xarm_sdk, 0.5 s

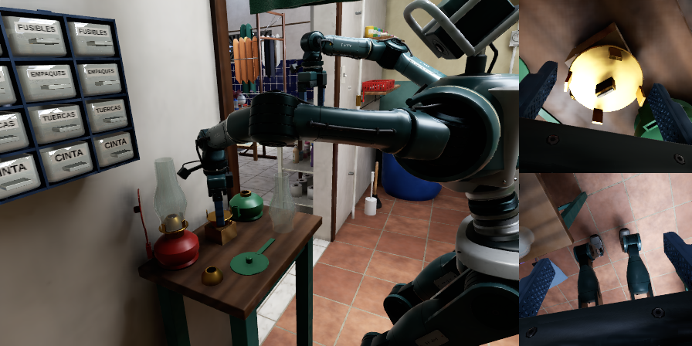R 477 -65 317, 0 0 -100, 0 -100 0, 110. L 548 337 79, 0 0 -100, 74 -68 0, 92. Base. Camera -46 884 459, 60 -74 -32, -79 -61 -5
right.set_servo_cartesian([477.4, -65.1, 317.2, -180.0, 0.0, 0.0])
right.set_gripper_position(850)
left.set_servo_cartesian([548.2, 336.9, 78.5, -179.8, -0.1, 47.5])
left.set_gripper_position(711)
base.move(0.0, 0.0, 0.0)

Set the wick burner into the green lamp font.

right.set_servo_cartesian([477.4, -65.1, 316.9, -180.0, 0.0, 0.0])
left.set_servo_cartesian([548.1, 337.2, 74.4, -180.3, 0.0, 47.5])
left.set_gripper_position(464)
base.move(-0.1, 0.2, 0.0)
